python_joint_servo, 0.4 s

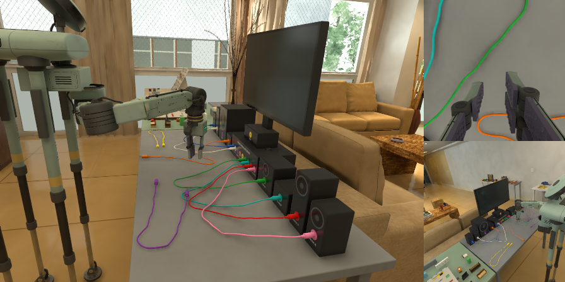R joints 80 97 -81 113 102 -91 -22, 652 -155 90, 5 7 -100, -83 55 0, 27. Torso joints 587. Base. Camera 472 -1157 487, 23 92 -32, 97 -23 4
arm.servo_j([1.391, 1.700, -1.418, 1.968, 1.780, -1.581, -0.391])
arm.gripper.move(0.027)
torso.move(0.587)
base.move(0.000, 0.000, 0.000)

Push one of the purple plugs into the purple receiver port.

arm.servo_j([1.574, 1.663, -1.410, 1.870, 1.757, -1.657, -0.882])
